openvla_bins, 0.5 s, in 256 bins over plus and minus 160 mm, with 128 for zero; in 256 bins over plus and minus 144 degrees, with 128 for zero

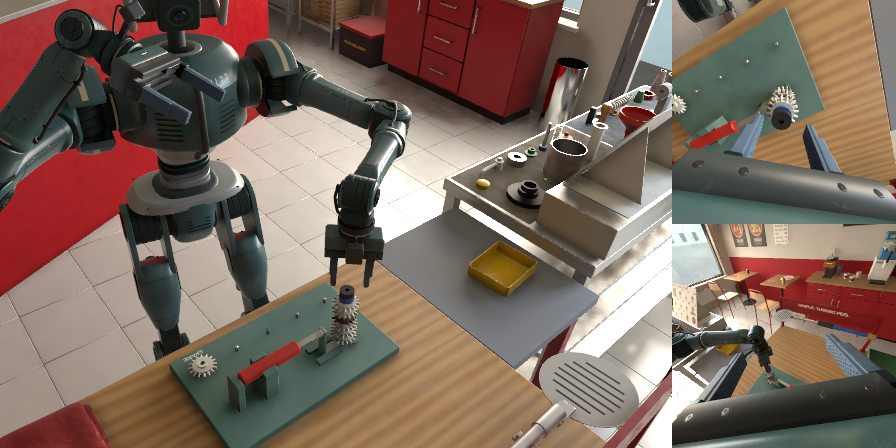R -209 -186 869, 86 50 2, -25 46 -86, 110. L 28 111 1137, -7 80 60, 100 5 4, 56. Base. Camera 977, 5 -79 -61

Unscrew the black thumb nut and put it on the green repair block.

128 128 128 128 128 128 255 128 131 130 128 126 127 129 128 128 128
